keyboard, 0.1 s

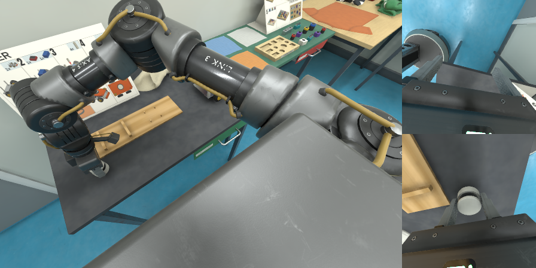R -347 504 186, -14 98 -10, 60 0 -80, 49. L -558 363 21, 0 100 0, -65 0 76, 110. Base. Head -36 58. Camera 1325, 0 84 54, 100 0 0

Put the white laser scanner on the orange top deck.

R> d7 r13 w7 x10
